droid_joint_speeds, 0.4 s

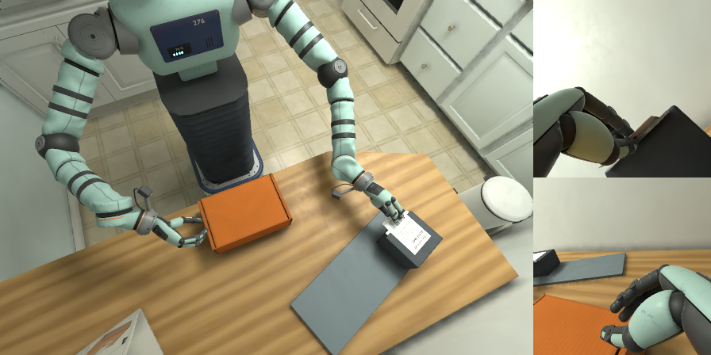R joints 47 51 -31 88 105 -50 50, 593 -149 986, -8 83 -56, 100 8 -3, 15, tips 13 25 105, 18 53 105, 3 53 105. L joints 60 41 -64 51 -27 -55 137, 759 358 931, 79 29 -54, -51 -19 -84, 0, tips 13 -36 104, 17 -47 106, 4 -48 106. Torso joints 251. Base. Camera 791 -49 1662, -36 15 -92, 38 93 0

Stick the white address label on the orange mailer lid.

[-0.01, 0.01, 0.00, 0.03, -0.01, 0.01, 0.01, 0.81, 0.000, 0.000, 0.000, 0.000, 0.000, 0.000, 0.000, 0.000, 0.000, -0.03, 0.26, 0.08, 0.55, 0.33, -0.21, -0.29, 1.00, 0.000, 0.000, 0.000, 0.000, 0.000, 0.000, 0.000, 0.000, 0.000, 0.000, 0.000, 0.000, 0.000]
